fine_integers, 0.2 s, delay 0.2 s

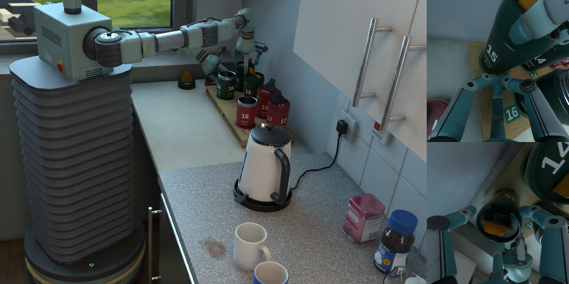R 722 -234 1004, 20 11 -97, -95 27 -16, 84, tips 0 -51 146, 43 25 146, -43 24 146. L 682 -181 919, 42 -71 -56, -19 -67 71, 0, tips 0 8 146, 7 -4 146, -6 -4 147. Base. Camera -810 -1651 1827, 60 62 -51, 74 -66 6
72171,-23402,100415,-17751,23122,-438,8420,0,-5115,14624,4343,2473,14604,-4265,2446,14626,68153,-18140,91935,22320,38,5954,0,0,801,14610,729,-365,14642,-576,-369,14692,0,0,0

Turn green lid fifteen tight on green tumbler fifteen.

72403,-23384,99937,-17757,23129,-459,7966,0,-4421,14625,4345,2494,14704,-4221,2436,14652,69323,-20321,91987,22317,33,5955,0,0,438,14470,411,-96,14442,-164,-168,14482,-12,9,10
